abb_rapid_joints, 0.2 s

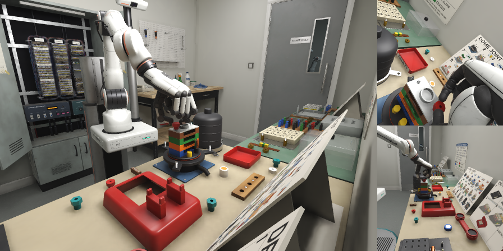R joints 12 3 110 26 54 -87, 602 13 171, 2 2 -100, 79 61 3, 8, tips 25 46 154, 26 87 157, 9 63 93, -14 60 83, -31 58 76. Torso joints 465. Base. Camera 1123 -361 361, -74 61 -29, 63 77 1
MoveAbsJ [11.5,3.2,110.3,26.1,54.3,-86.7], vmax, fine, tool0;
g_MoveTo 7.8;
Set_thumb [24.5,45.7,154.4];
Set_index [25.5,86.8,156.9];
Set_middle [8.9,62.8,93.1];
Set_ring [-14.1,59.9,83.1];
Set_little [-30.7,58.4,75.7];
Set_torso [464.7];
Set_base [0.0,0.0,0.0];

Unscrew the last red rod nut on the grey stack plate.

MoveAbsJ [13.7,9.7,102.7,23.4,70.6,-108.2], vmax, fine, tool0;
g_MoveTo 0.0;
Set_thumb [26.5,59.7,147.9];
Set_index [28.0,71.3,149.4];
Set_ring [-14.2,60.0,82.9];
Set_little [-30.3,58.5,74.9];
